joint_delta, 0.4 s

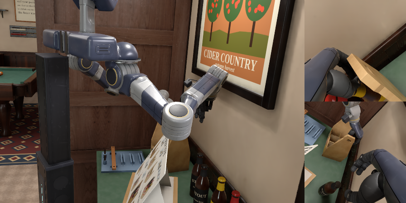R joints 81 73 -72 101 100 -81 -40, 427 -302 424, 0 1 -100, 54 84 1, 41, tips 15 19 124, 24 74 125, 6 75 125, -10 40 66, -22 39 60. L joints 15 56 -82 68 36 -47 31, 586 -37 227, 6 -4 -100, -86 51 -7, 0, tips 18 -44 121, 23 -59 124, 6 -56 123, -10 -41 58, -22 -42 52. Torso joints 795. Base. Camera -406 -1053 788, 58 77 -27, 81 -59 6

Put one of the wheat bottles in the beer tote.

R500500500500500500499499t500500500i500500500m500500500r500500500l501500500 L501500500500500500500537t497526504i501489502m501487502r500501505l501503508 B500500500
